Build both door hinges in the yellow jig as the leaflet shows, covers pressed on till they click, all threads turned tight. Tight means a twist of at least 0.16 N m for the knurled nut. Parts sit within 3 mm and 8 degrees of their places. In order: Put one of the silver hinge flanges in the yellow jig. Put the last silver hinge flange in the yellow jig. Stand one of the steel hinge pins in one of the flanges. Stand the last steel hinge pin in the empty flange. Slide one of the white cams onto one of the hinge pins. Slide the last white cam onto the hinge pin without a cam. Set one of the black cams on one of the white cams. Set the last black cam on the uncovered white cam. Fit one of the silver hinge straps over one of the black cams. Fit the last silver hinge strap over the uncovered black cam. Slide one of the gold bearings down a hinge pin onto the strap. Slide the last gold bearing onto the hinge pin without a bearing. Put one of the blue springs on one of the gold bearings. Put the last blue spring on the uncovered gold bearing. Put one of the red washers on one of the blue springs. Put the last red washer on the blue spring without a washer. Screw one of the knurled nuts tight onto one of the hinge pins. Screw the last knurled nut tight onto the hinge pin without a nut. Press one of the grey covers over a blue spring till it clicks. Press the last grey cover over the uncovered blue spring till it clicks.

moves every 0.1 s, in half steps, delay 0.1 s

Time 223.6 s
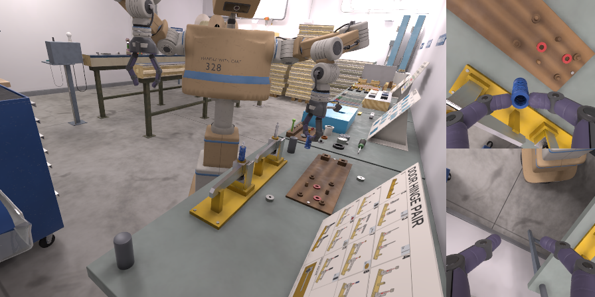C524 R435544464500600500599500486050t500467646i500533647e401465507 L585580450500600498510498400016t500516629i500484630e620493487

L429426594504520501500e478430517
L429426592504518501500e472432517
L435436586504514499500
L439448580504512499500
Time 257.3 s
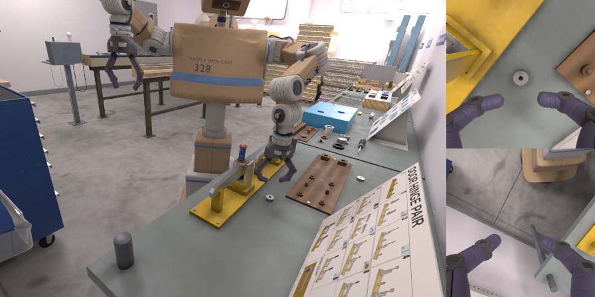C524 R424544447500600500599500486050t500467646i500533647e390465490 L551610413500600500599500515037t500527630i500473630e576514455

L499518504
hold
hold
hold
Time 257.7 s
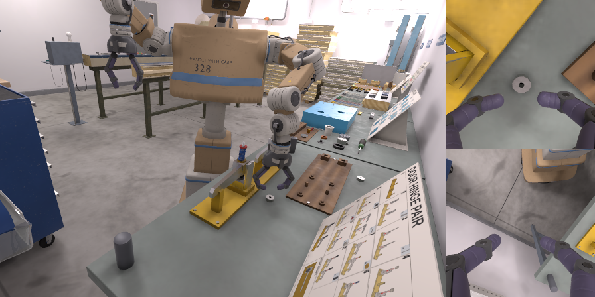C524 R424544448500600500599500486050t500467646i500533647e390465490 L551615413500600500599500515037t500527630i500473630e575518455

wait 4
L501508504
L501520504500502500500
L501528502
L501530502499502498500
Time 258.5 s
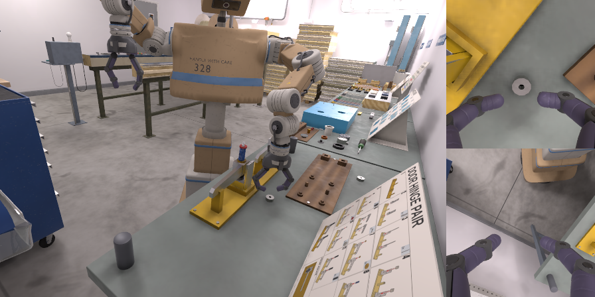C524 R424544448500600500599500486050t500467646i500533647e390465490 L551618413499600500599500514037t500527630i500473630e573521456

L501528504
L501524504
L501516504
L501510504
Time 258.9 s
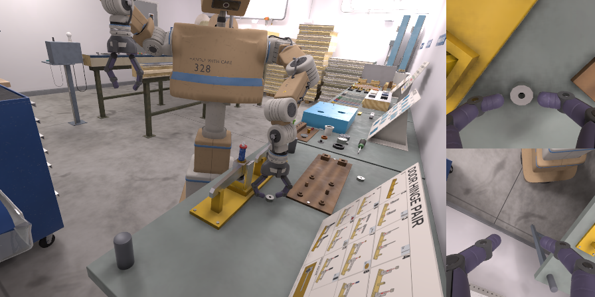C524 R424544447500600500599500486050t500467646i500533647e390465490 L551624413500600500599500513037t500527630i500473630e570525456

L503504503
hold
hold
hold
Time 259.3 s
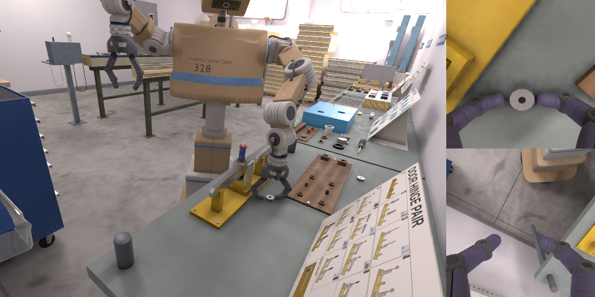C524 R424544448500600500599500486050t500467646i500533647e390465490 L551626413500600500599500513037t500527630i500473630e569526456

Lt500493500i500505500
Lt500487500i500511500
Li500511500
Lt500502500i500501500
Lt500502498i500503498
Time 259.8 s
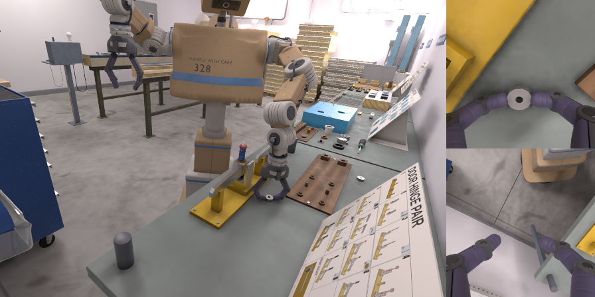C524 R424544448500600500599500486050t500467646i500533647e390465490 L551626413500600500599500513024t500519631i500479631e570526456

Lt500500497i500506496
L502496506t500497498
L501486504t500494498i500507497
L501474504i500506498
